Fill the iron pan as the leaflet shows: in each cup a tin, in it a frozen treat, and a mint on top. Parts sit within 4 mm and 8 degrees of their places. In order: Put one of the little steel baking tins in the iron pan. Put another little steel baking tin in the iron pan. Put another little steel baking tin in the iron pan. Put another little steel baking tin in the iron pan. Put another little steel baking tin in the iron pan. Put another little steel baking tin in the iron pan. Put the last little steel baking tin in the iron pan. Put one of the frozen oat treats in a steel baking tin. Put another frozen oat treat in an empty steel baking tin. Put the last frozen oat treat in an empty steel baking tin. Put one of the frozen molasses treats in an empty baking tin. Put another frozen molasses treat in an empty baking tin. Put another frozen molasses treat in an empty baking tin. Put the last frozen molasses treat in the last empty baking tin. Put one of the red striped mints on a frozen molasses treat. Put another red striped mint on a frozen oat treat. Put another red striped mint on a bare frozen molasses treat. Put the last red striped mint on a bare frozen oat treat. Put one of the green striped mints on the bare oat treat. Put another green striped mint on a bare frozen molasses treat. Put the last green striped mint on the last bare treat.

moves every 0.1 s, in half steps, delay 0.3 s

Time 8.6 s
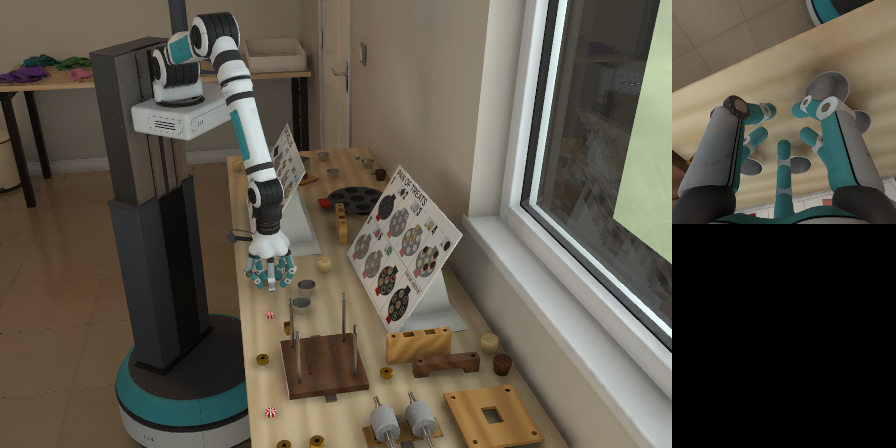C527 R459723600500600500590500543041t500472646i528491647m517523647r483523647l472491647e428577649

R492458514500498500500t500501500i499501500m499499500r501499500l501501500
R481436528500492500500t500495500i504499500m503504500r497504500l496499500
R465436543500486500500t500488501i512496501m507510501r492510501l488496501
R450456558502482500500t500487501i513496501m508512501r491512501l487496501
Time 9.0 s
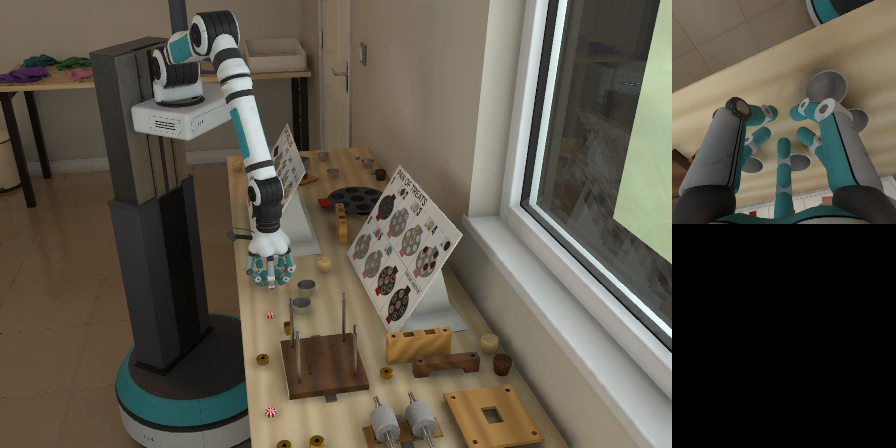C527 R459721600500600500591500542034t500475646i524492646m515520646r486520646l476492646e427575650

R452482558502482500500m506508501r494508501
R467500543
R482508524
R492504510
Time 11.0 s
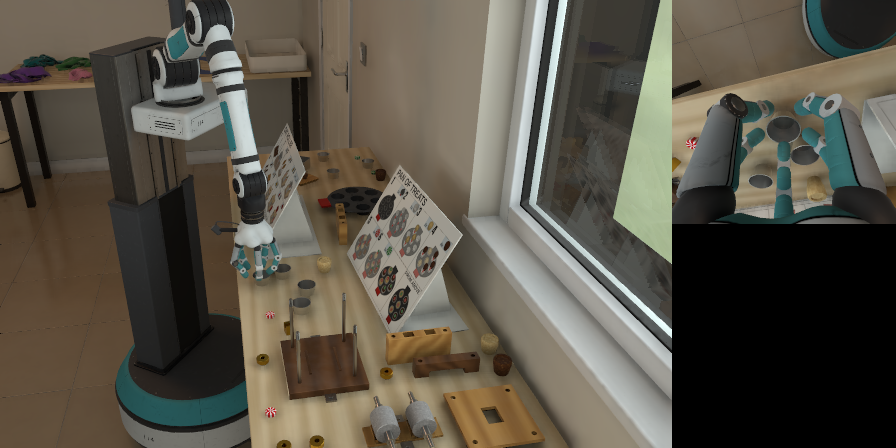C527 R448723614500600500584500555047t500468647i531490647m519525647r481526647l469490647e424569652

R498496502t500501500i498501500m499499500r501498500l502501500
R500486502t500503499i497501499m498497499r502497499l503501499
R505470503t500503499i497501499m498497499r502497499l503501499
R518446507t500499501i501500501m501501501r499501501l499500501
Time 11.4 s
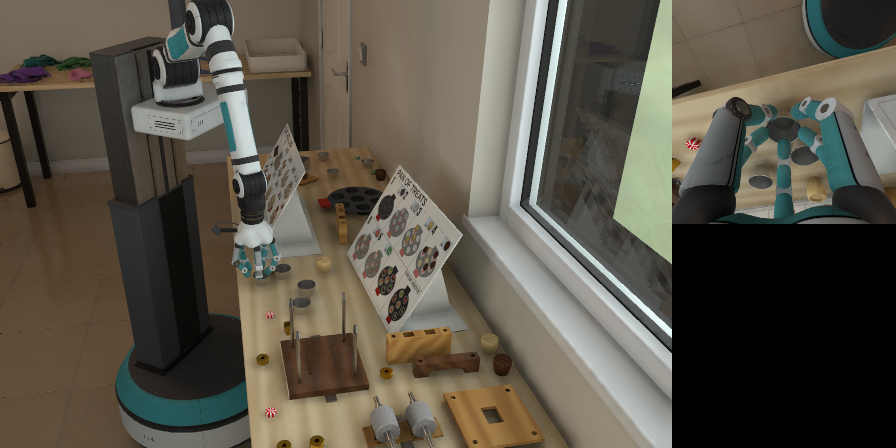C527 R448723614500600500584500555036t500474646i525492646m515521646r484522646l475492646e424569652

R535428512498498500500
R555424522500490500500
R573432529500484500500t500499500
R586444533500480500500
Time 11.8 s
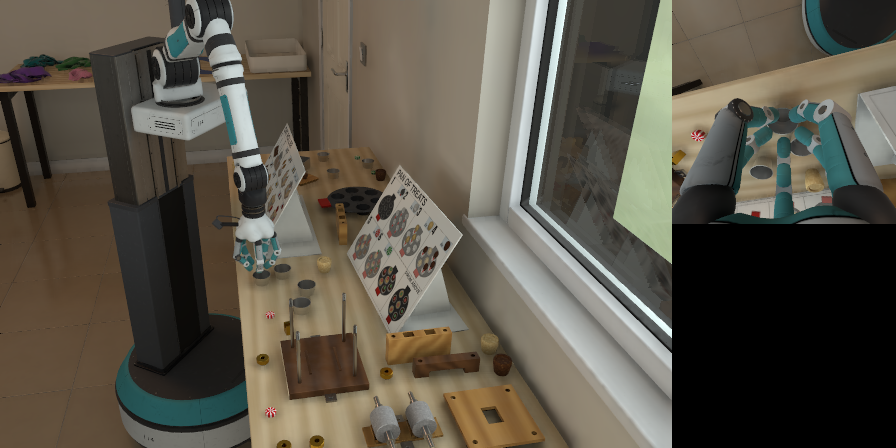C527 R449717615500600500584500555030t500477646i523493645m513518645r486519645l478493645e424564655

R592454536500480500500
R593460539502478500500
R594466543502478500500
R590470548500478500500
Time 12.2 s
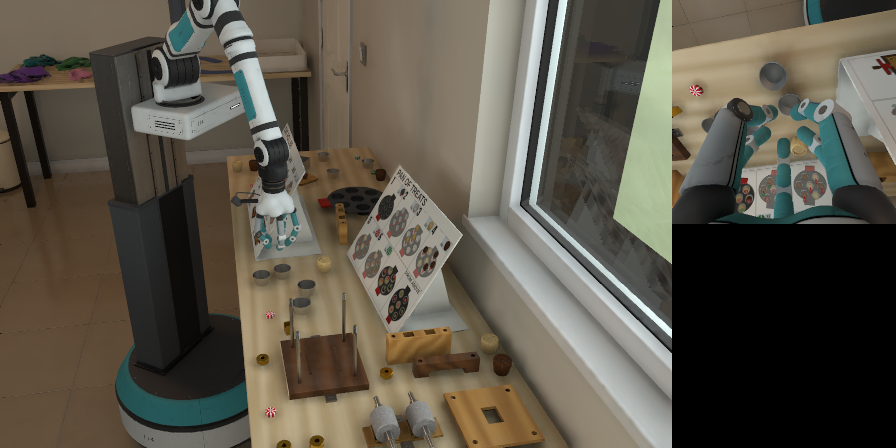C527 R464703620500600499578500563035t500474647i525492647m515520647r485521646l476492647e428556665

R590472554500476500500
R583472562502476498500
R576474569502476498500
R564474580500476500500
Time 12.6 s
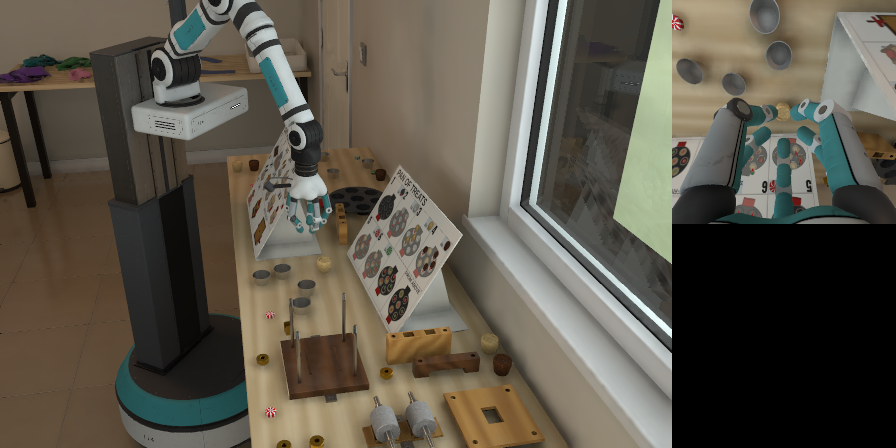C527 R484696629499600500567501575035t500474647i525492647m515520647r484521646l476492647e435555673

R554476590500474500500
R541482598502474498500
R531488602502474498500
R522496604500474500500
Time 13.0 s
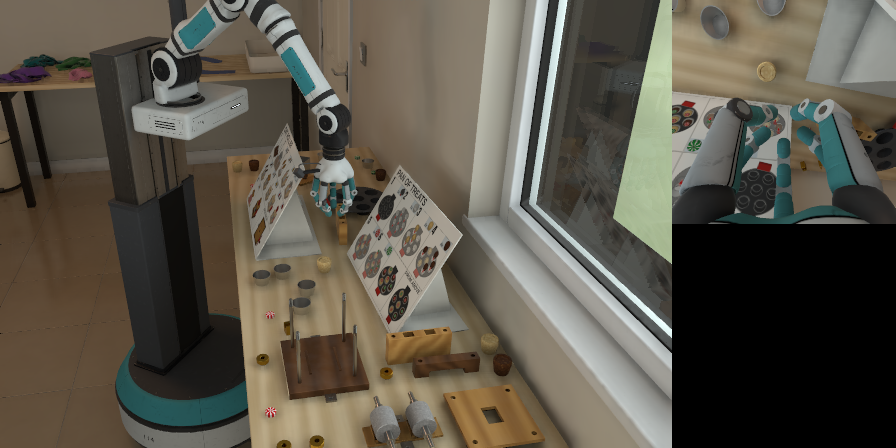C527 R501691644499600500552501585035t500474647i525492647m515520647r484521646l476492647e441554682

R520502604500476500500
R522508606502476500500
R524510603502474500500
R527510603502474500500
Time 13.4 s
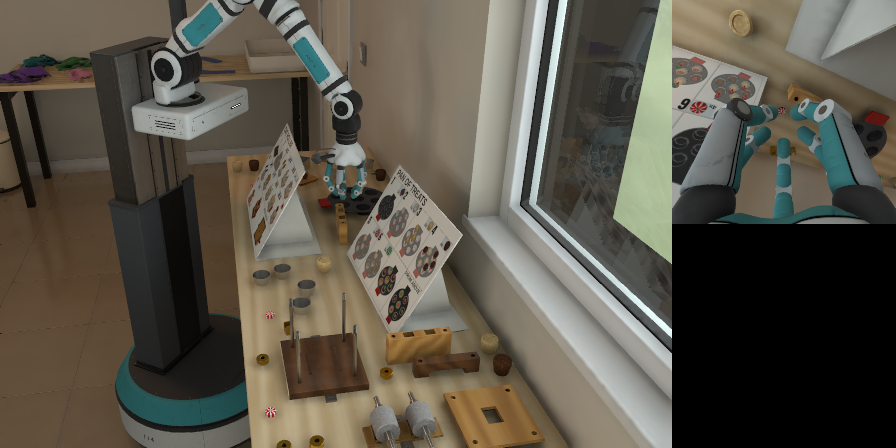C527 R509688666500600499534501594035t500474647i525492647m515520647r484521646l476492647e444551693

R529510602502476500500
R533510600502476500500
R533512600500478500500
R533516600500478498500
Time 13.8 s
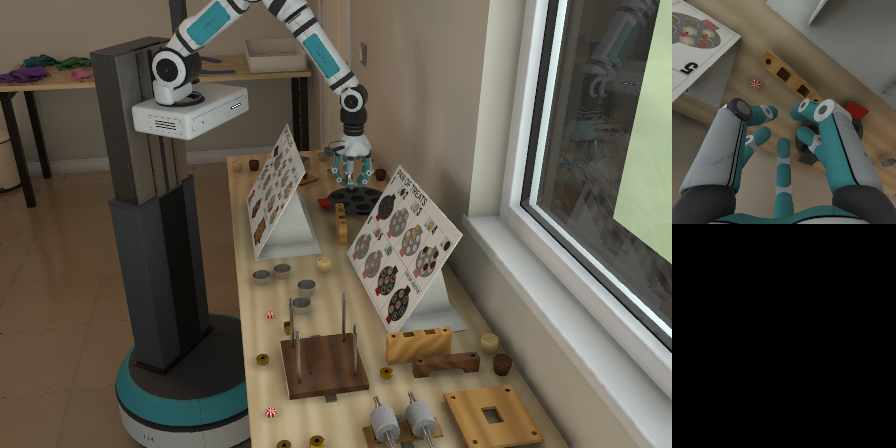C527 R515690688500600500516500599035t500474647i525492647m515520647r484521646l476492647e448552703

R533522598502478498500
R534530595502478500500
R532538592502480500500
R525548581502482500500
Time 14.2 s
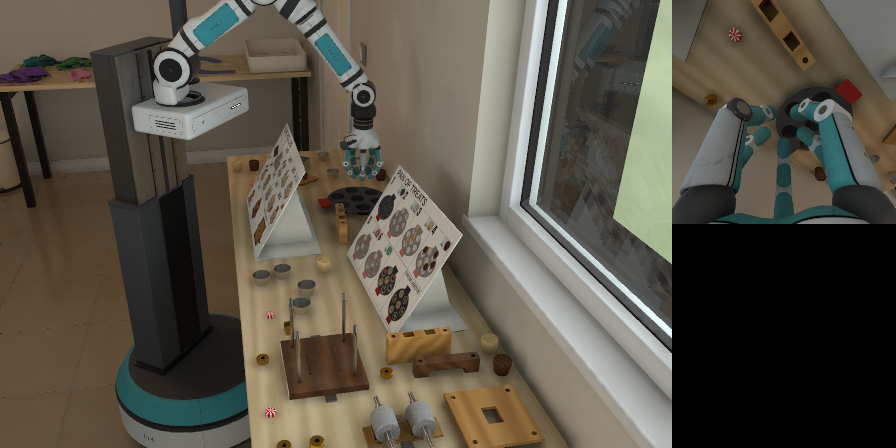C527 R522694710500600499499501600035t500474647i525492647m515520647r484521646l476492647e453556714

R518552566502486498500
R510544543500492498500
R502530524
R500514508
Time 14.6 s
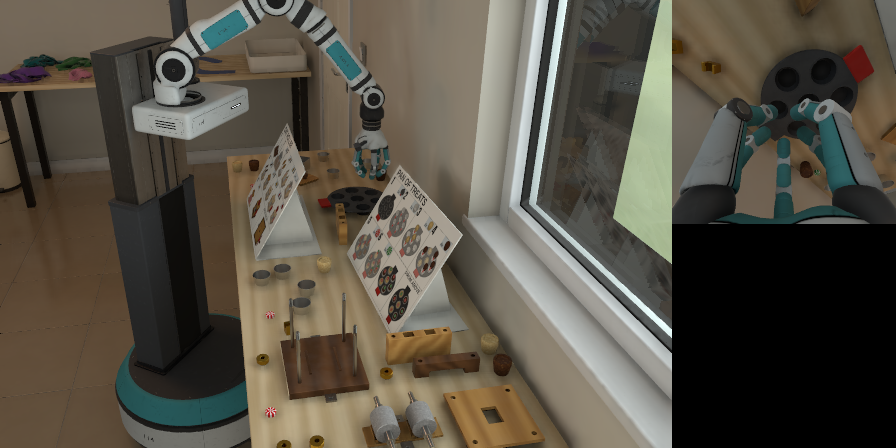C527 R529702730499600500484500599035t500474647i525492647m515520647r484521646l476492647e459565724

R498502502502500500500
hold
hold
hold
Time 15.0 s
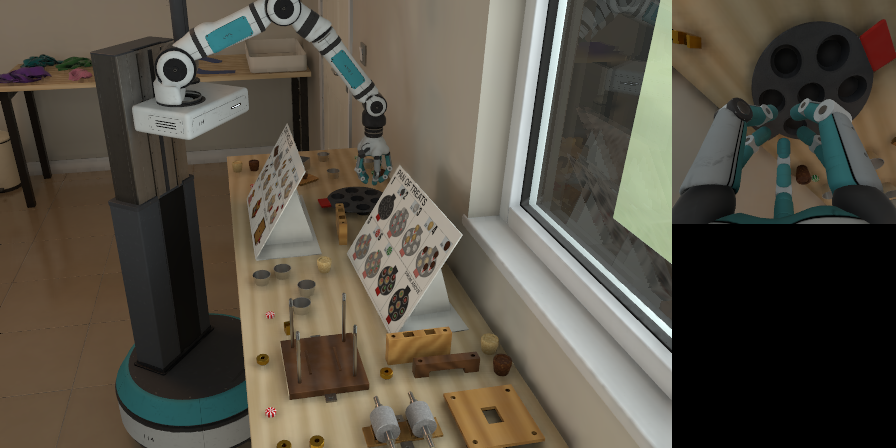C527 R531710736500600499481501598035t500474647i525492647m515520647r484521646l476492647e462571728

hold
R495498497
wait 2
R498496498
hold
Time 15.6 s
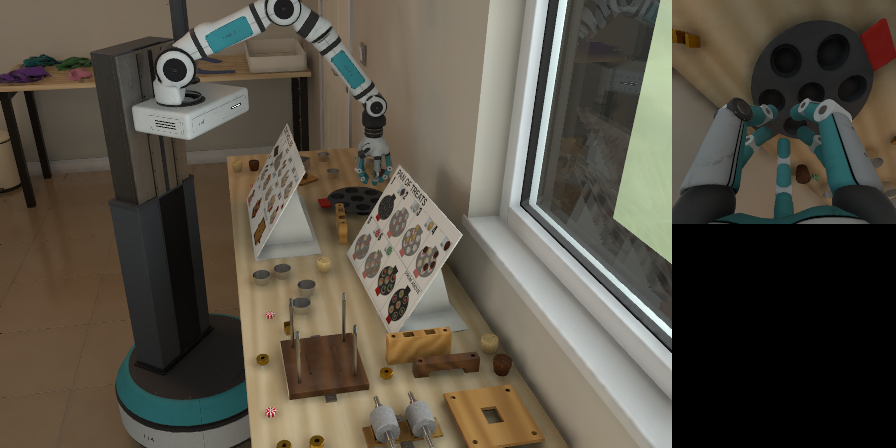C527 R531710736500600500481500598035t500474647i525492647m515520647r484521646l476492647e462571728

hold
R493492487500502500500t500497500i503499500m502503500r498503500l497499500
R491486471500504500500t500493500i507498500m504506500r496506500l493497500
R483474444500510498500t500490500i509497500m506508500r495508500l490497500
R477466423500514498500t500490500i509497500m506508500r495508500l490497500
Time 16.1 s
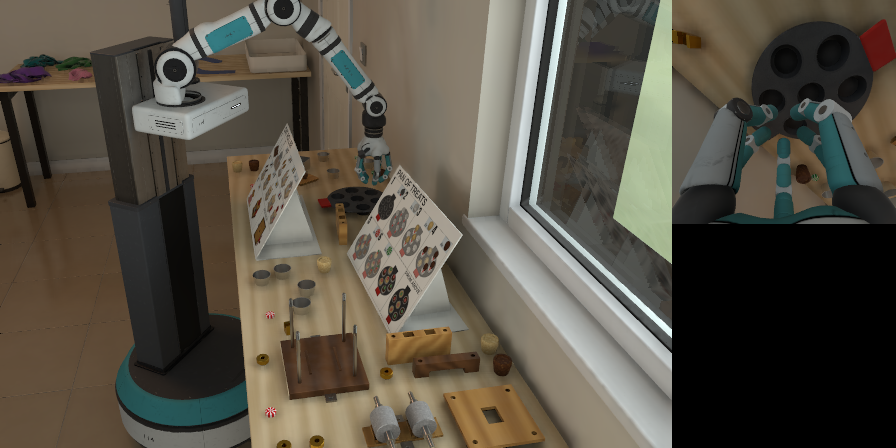C527 R531709736500600500481500598036t500474647i525492647m515521647r484521646l475492647e462571727

R472464408500518500500t500494500
R469466400500520502500
R468468396500522500500i502499500r499501500
R468470396500522500500
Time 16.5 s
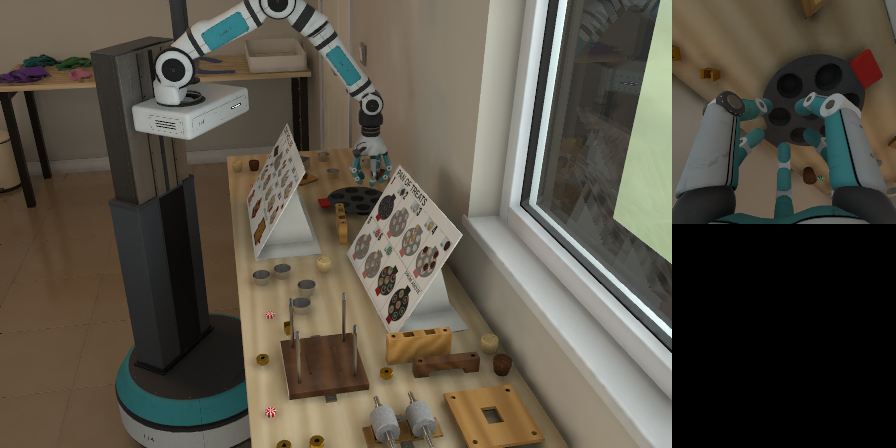C527 R528704723501600500489500599056t500463647i534489647m521529647r479529646l466489647e460566722

R466470396500522500500
R466470396498522500500
R466470396498524500500
R468472396500526502500
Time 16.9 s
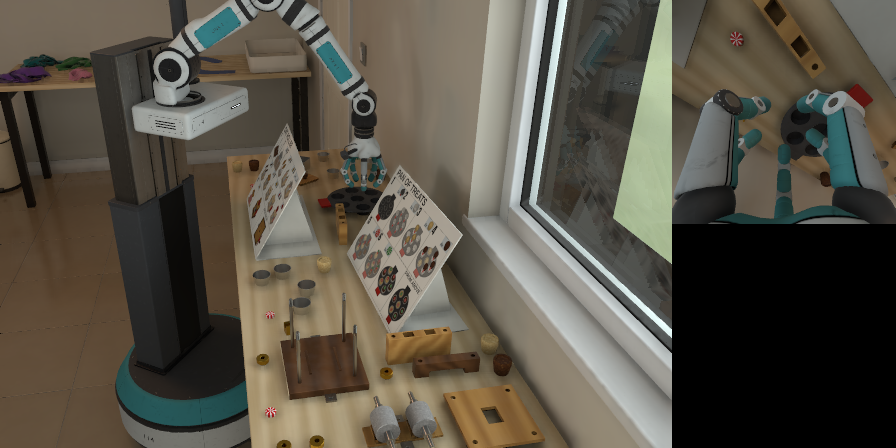C527 R521698701500600501505499600060t500462647i536488647m522531647r478531646l463488647e455559710

R470474394500526502500
R472478393498524500500
R474484393498524500500
R476490393500526500500
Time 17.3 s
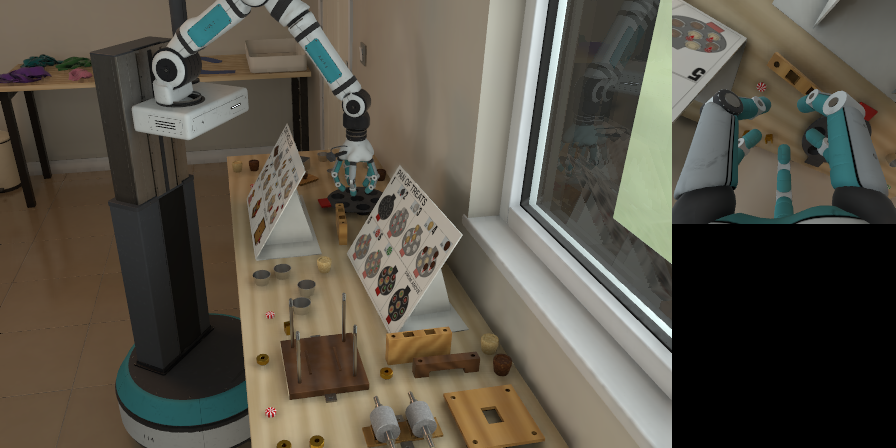C527 R515692679500600501523499597060t500462647i537488647m522531647r478531646l463488647e449554700

R475496391500526500500
R467500392498526500500
R454506399498524500500
R442508407498524500500
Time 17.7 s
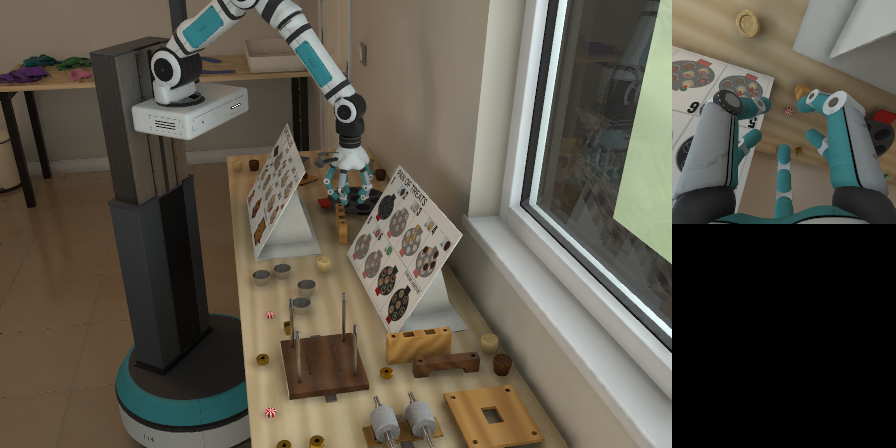C527 R510689656500600501541499591060t500462647i537488647m522531647r478531646l463488647e445554689

R424508421500524500500
R410510435500524500500
R403512447498524500500
R398516456498524500500
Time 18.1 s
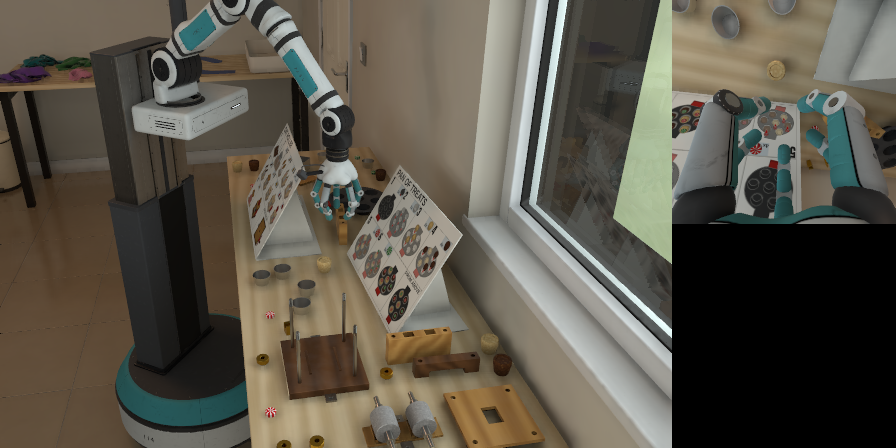C527 R500691635500600500557500582060t500462647i537488647m522531647r478531646l463488647e441557678

R397524462500524500500
R400532468500522500500
R403542470498520500500
R407552473498520500500
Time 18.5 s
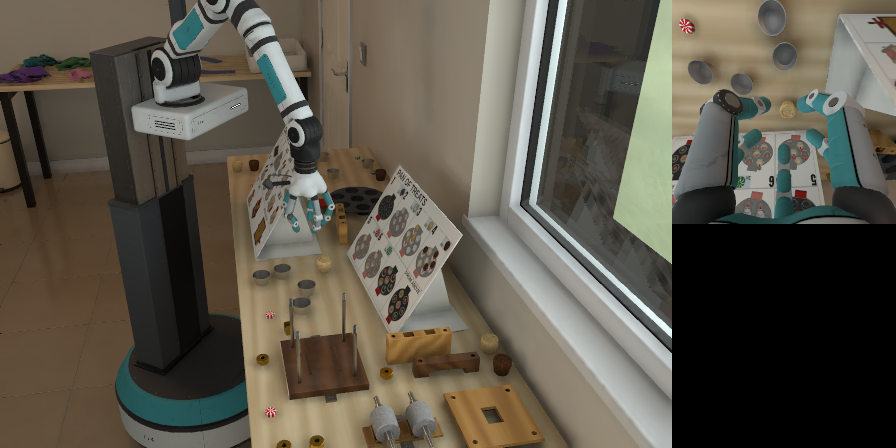C527 R479694624500600500571500571060t500462647i537488647m522531647r478531646l463488647e433554671

R418560475500518500500
R433560478500516502500
R454548484
R472530491
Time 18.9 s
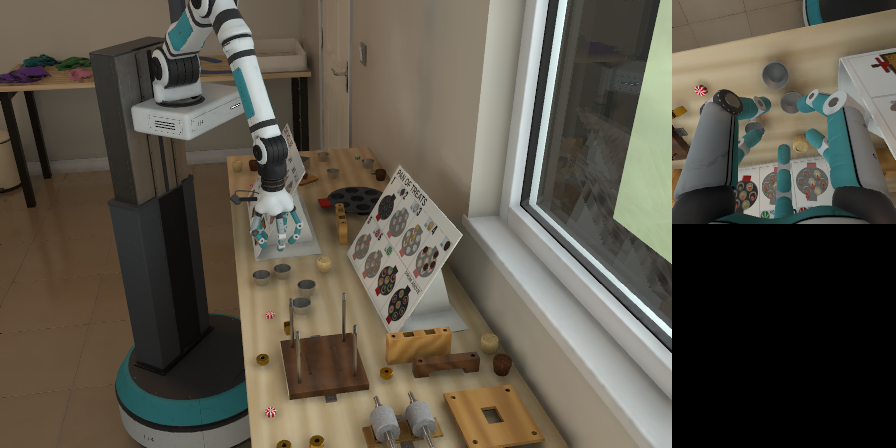C527 R459704617501600500581499559060t500462647i537488647m522531647r478531646l463488647e426556663

R487512496
hold
hold
hold
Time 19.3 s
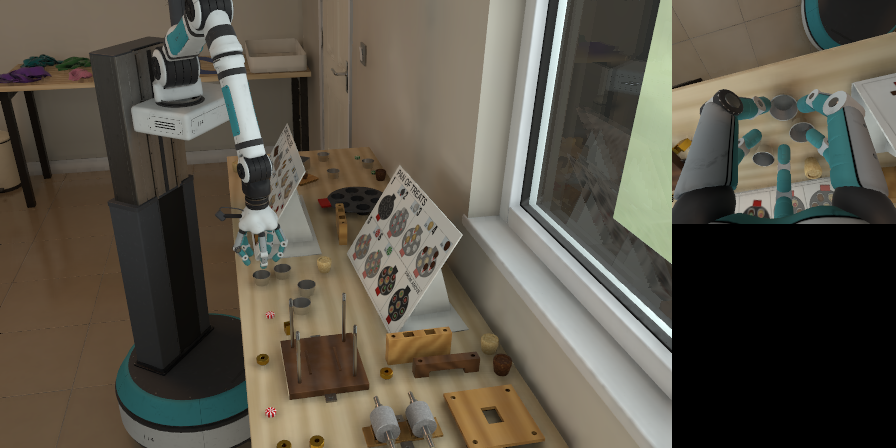C527 R451713614500600501584500555060t500462647i537488647m522531647r478531646l463488647e424562656

hold
R498500502
R499500504
hold
R500498502
hold
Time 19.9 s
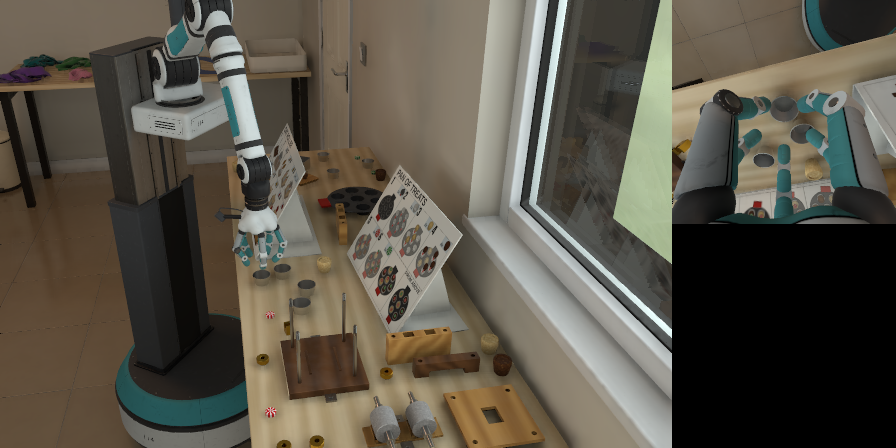C527 R451714614500600500584500555060t500462647i537488647m522531647r478531646l463488647e424562656

hold
R498508500t500502500i498501500m499499500r501499500l502500500
R498518500t500503499i496501499m497496499r502497499l504501499
R498532500t500505499i493502498m496494498r504495498l507502498
R498540500t500501500i499500500m499499500r500499500l501500500
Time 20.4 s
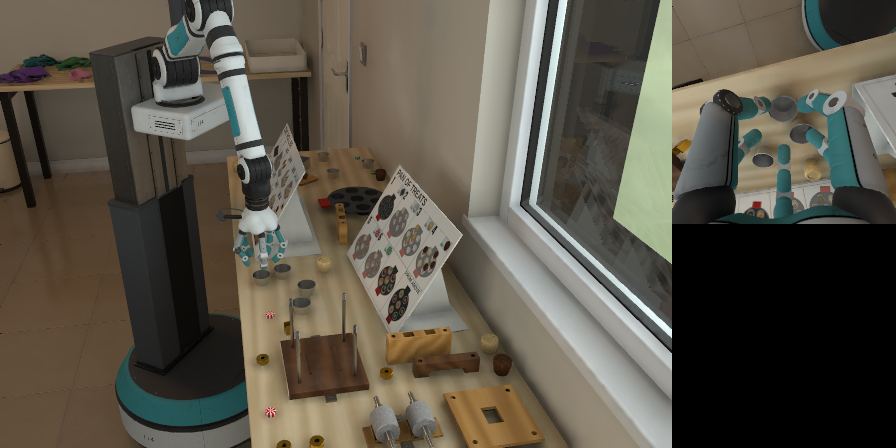C527 R451714614500600500584500555060t500462647i537488647m522531647r478531646l463488647e424562656

R498540500t500499501i502500501m501502501r499501501
R498532502m502503501
R500520502
R498512502t500502500i498500500m499498500r501499500l501500500
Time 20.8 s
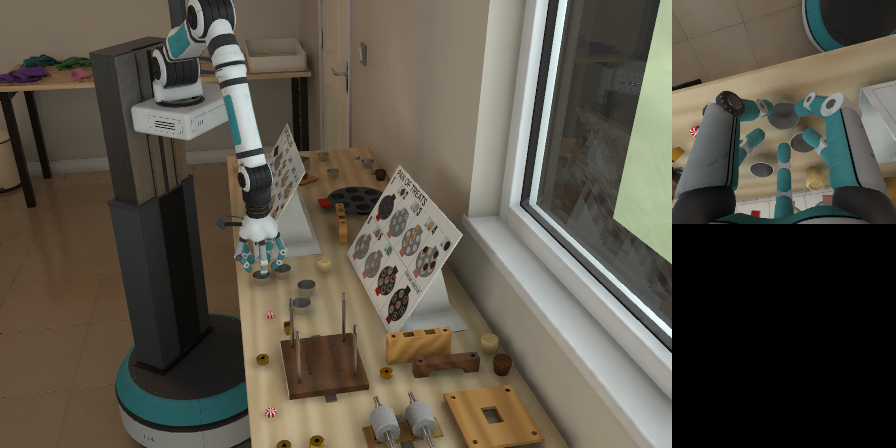C527 R451720614500600500584500555051t500466646i532489645m519527646r480527645l468490645e425567653

R498506500t500506500i495501500m497496500r503496500l504502500
R498502500m497496500r505493500l508503500
Rt500506500i495502500m497496500r503496500l504501500
Rt500505500i495502500m497496500r503496500l504501500
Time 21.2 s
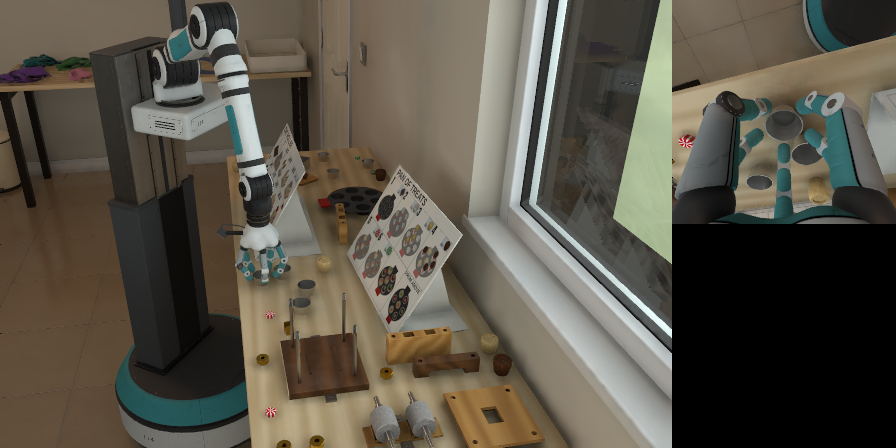C527 R451726614500600500584500555055t500464647i534489647m521529647r479529646l466489646e427571652

Rt500501500i495502500m499498500r500499500l504501500
Rt500503498i497501498m497496498r503496498l504501498
R498496502500500498500t500505497i495501497m496494497r505494497l506502497
R500486502
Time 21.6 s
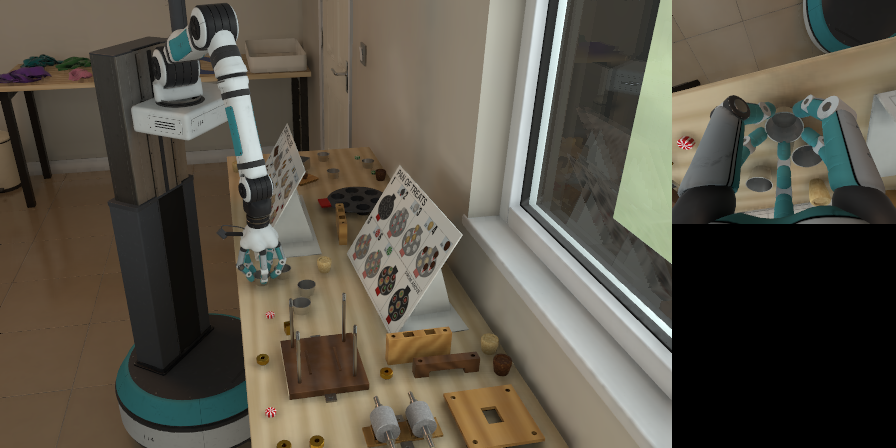C527 R451726614500600500584500555044t500471647i528491647m518525647r482524647l472491647e427572651

R505468503
R518442507500502500500
R532422510500504500500
R552414517500508500500r503495498
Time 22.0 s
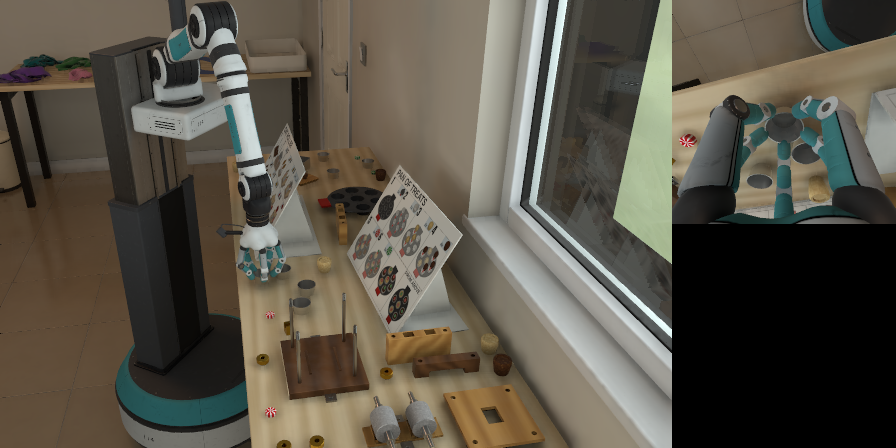C527 R451724614500600500584500555043t500471646i528491646m518524647r483524646l473491646e426571652

R569418522500512500500
R580426524500514500500
R586432526500516500500
R589438530500516500500
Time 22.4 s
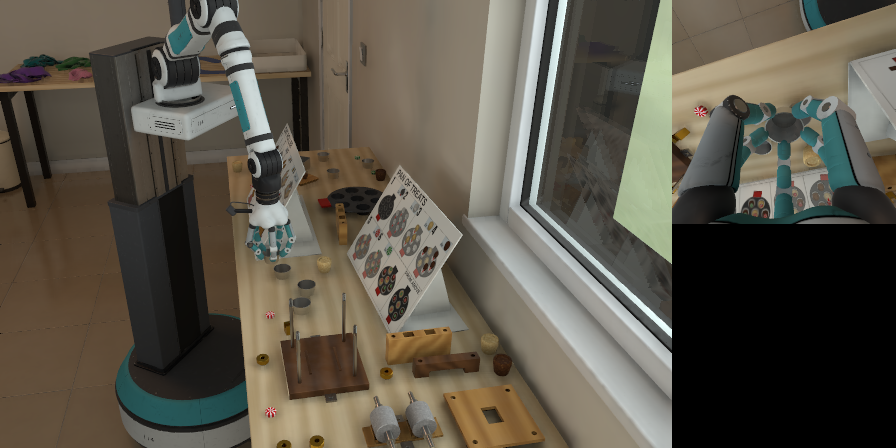C527 R460708617500600500586500551043t500471646i528491646m518524647r483524646l473491646e426561659

R592442534502516500500i496502499m495496498
R589448538502518500500
R588450545500518500500
R582456558500518500500
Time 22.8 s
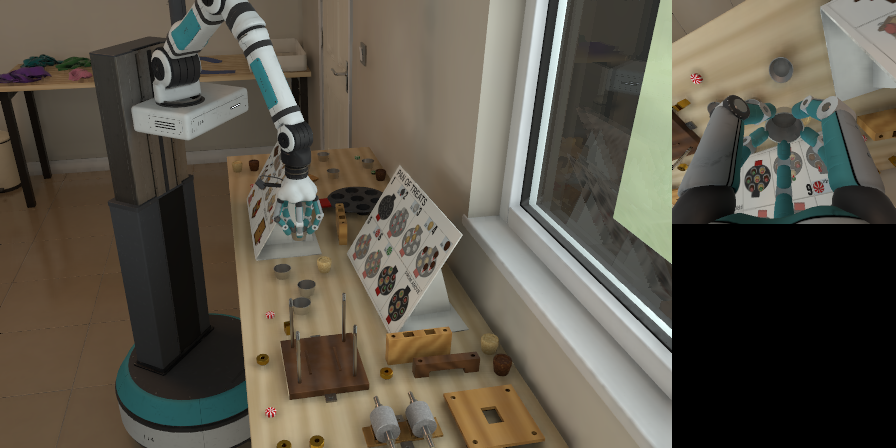C527 R479694622500600499591500541043t500471646i528491646m518524647r483524646l473491646e431555669

R576466571502518498500
R563480586502518498500
R551492596500518500500
R544502602500520500500
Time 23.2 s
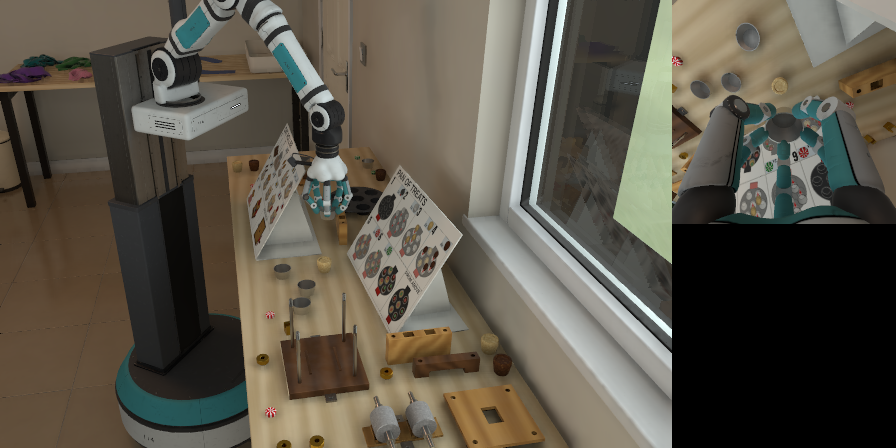C527 R497685633500600499596501528043t500471646i528491646m517524647r483523646l473491646e437553677

R540506602502520498500
R534510604502518498500
R532512606502518500500
R532514606500520500500
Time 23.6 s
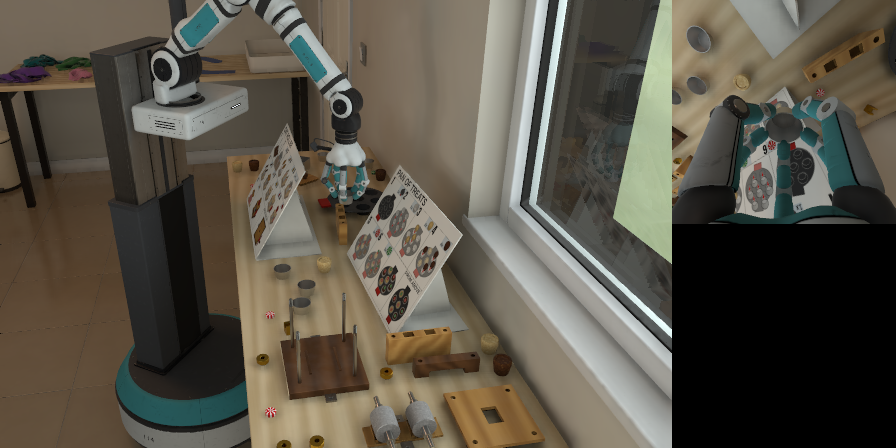C527 R509684654500600499599500514043t500471646i528491646m517524647r483523646l473491646e442552687

R532514604500520500500
R530516604502518500500
R532516604502518498500
R532518604502518498500t500504499i495501498m496495497r505495497
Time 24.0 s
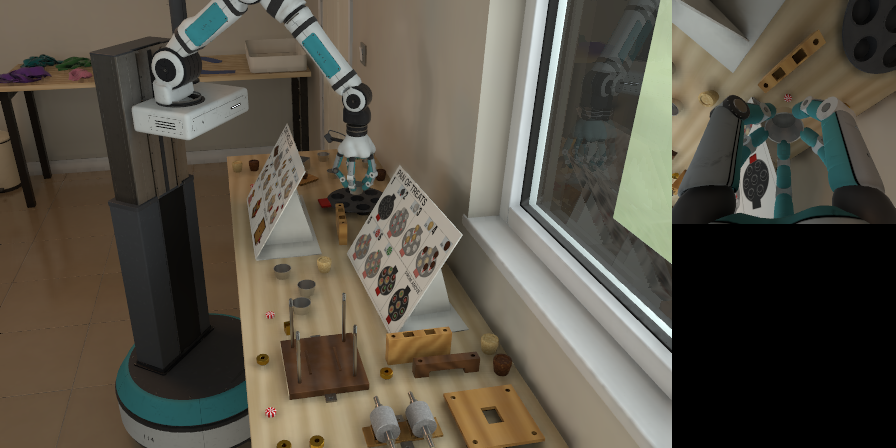C527 R516687677500600499600500499043t500471646i528491646m517524647r483523646l473491646e446552697

R531520602502518500500
R531526602502516500500
R531532600502516500500
R530540596500516498500
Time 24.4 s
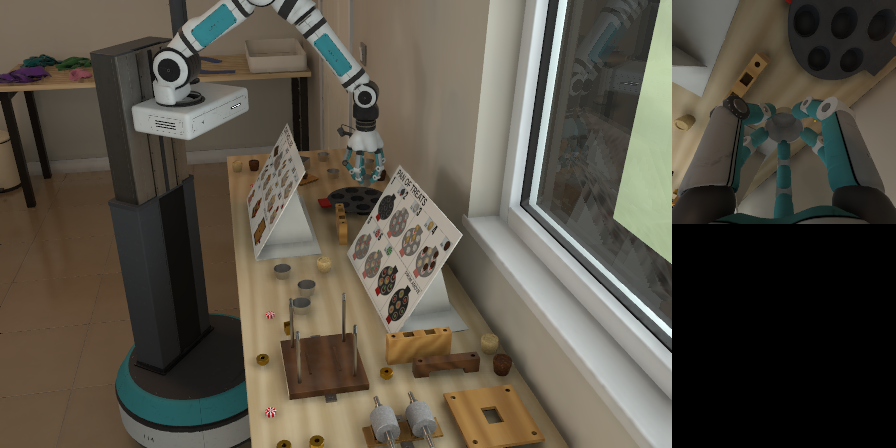C527 R524691699500600499599500486043t500471647i528491646m517524646r483523646l473491646e452555708

R530548592500514498500
R525556581502514500500
R520560565502512500500
R514548542
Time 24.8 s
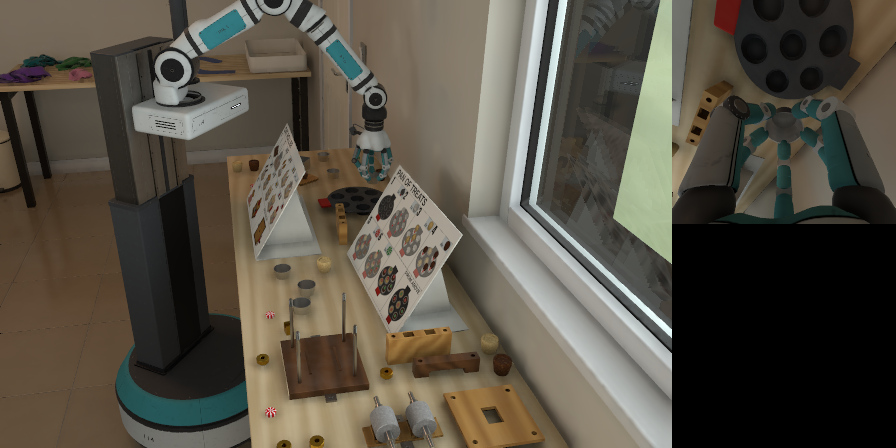C527 R531699720500600499597500474043t500471647i528491646m518524646r483523646l473491646e458563718

R506532523
R502514510
hold
hold
